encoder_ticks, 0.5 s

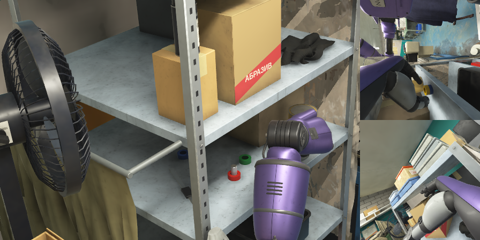R joints 98 36 -38 141 -137 69 -46, 469 0 580, 18 98 -2, 89 -15 43, 168, tips 26 -18 216, 37 182 218, 7 183 219, -22 184 213, -49 181 180. L joints 53 33 -31 129 84 -76 -68, 616 57 51, 63 -44 -64, 58 82 0, 33, tips 26 -41 218, 27 -124 220, 11 -76 130, -17 -70 116, -37 -68 104. Torso joints 428. Camera -22 1513 1040, 52 -71 -47, -83 -55 -8
3167,2461,1611,3656,494,2837,1526,168,26,-18,216,37,182,218,7,183,219,-22,184,213,-49,181,180,2648,2421,1695,3512,3007,1185,1271,33,26,-41,218,27,-124,220,11,-76,130,-17,-70,116,-37,-68,104,428

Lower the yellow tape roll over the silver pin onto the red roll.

3166,2461,1612,3656,494,2836,1526,168,26,-18,216,37,182,218,7,183,219,-22,184,213,-49,181,180,2635,2418,1685,3503,2993,1196,1254,33,26,-41,218,26,-123,220,10,-76,130,-17,-71,115,-37,-69,104,428
